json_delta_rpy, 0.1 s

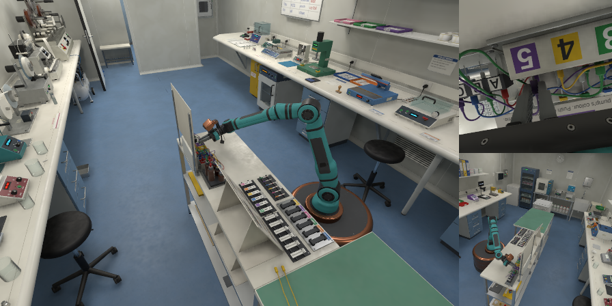R 811 -495 75, 96 6 -28, -7 100 0, 11. Camera 1104 882 981, -28 -76 -59, -94 35 -1

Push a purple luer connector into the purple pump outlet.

{"arm": {"position": {"x": 0.0, "y": 0.2, "z": -3.2}, "grip": 0.00}}
